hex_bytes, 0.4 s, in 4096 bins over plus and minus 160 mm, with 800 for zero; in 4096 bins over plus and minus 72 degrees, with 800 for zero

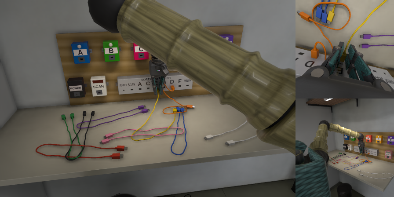R 39 428 968, -1 99 13, -99 0 -13, 16. Base. Camera 527, -1 44 90, 100 3 0

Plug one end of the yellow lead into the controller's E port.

7937FE8117FA7F3800FFF800800800
